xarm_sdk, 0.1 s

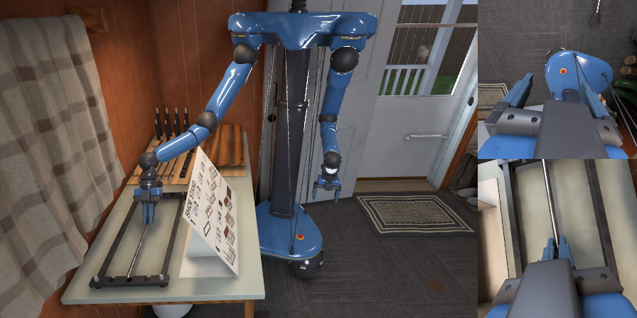R 714 -429 834, 53 17 -83, 30 -95 0, 10. L 232 231 713, 0 0 -100, 10 -100 0, 94. Base. Camera 1357 120 1549, -83 -24 -50, -28 96 -1
right.set_servo_cartesian([714.5, -428.9, 834.2, -179.9, -33.6, 17.4])
right.set_gripper_position(95)
left.set_servo_cartesian([231.9, 231.1, 712.5, -180.0, 0.2, 5.6])
left.set_gripper_position(850)
base.move(0.0, 0.0, 0.0)

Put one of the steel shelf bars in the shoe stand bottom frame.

right.set_servo_cartesian([713.1, -430.3, 831.9, -179.9, -33.6, 17.4])
right.set_gripper_position(0)
left.set_servo_cartesian([231.7, 231.1, 712.6, -180.0, 0.2, 5.6])
